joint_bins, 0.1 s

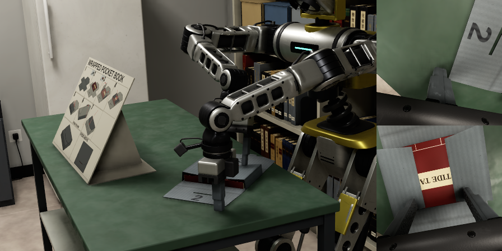R joints 97 3 -106 86 -94 65 -126, 456 83 37, 23 14 -96, 53 -85 0, 81. L joints 94 19 -126 36 -59 74 -47, 616 265 12, 1 0 -100, -85 -53 0, 0. Torso joints 385. Base. Camera 1334 1326 572, -50 -82 -28, -84 53 -5

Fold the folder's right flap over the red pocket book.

128 128 128 128 128 128 128 187 128 128 128 128 128 128 128 0 128 128 128 128
